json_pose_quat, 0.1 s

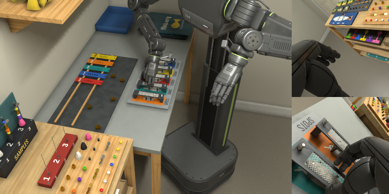R 281 -130 879, 6 -5 -100, 79 62 2, 31, tips 13 15 105, 20 60 106, 5 58 106, -8 34 56, -18 33 51. L 381 390 1221, 0 0 -100, -99 -17 0, 81, tips 13 10 103, 18 -89 104, 3 -90 105, -11 -90 102, -24 -88 86. Base. Camera 1077 912 1963, -43 -60 -67, -80 60 -2
{"right": {"position": [0.281, -0.130, 0.879], "rotation": [0.040, 0.438, 0.898, -0.010], "gripper": 0.031, "thumb": [0.013, 0.015, 0.105], "index": [0.020, 0.060, 0.106], "middle": [0.005, 0.058, 0.106], "ring": [-0.008, 0.034, 0.056], "little": [-0.018, 0.033, 0.051]}, "left": {"position": [0.381, 0.390, 1.221], "rotation": [0.000, -0.765, 0.644, 0.001], "gripper": 0.081, "thumb": [0.013, 0.010, 0.103], "index": [0.018, -0.089, 0.104], "middle": [0.003, -0.090, 0.105], "ring": [-0.011, -0.090, 0.102], "little": [-0.024, -0.088, 0.086]}, "base": [0.000, 0.000, 0.000]}

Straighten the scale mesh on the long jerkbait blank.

{"right": {"position": [0.281, -0.130, 0.878], "gripper": 0.021, "thumb": [0.013, 0.024, 0.104], "index": [0.019, 0.054, 0.105], "middle": [0.005, 0.055, 0.105], "ring": [-0.008, 0.034, 0.054], "little": [-0.018, 0.033, 0.049]}, "left": {"position": [0.381, 0.389, 1.221], "rotation": [0.001, -0.765, 0.644, 0.002]}}
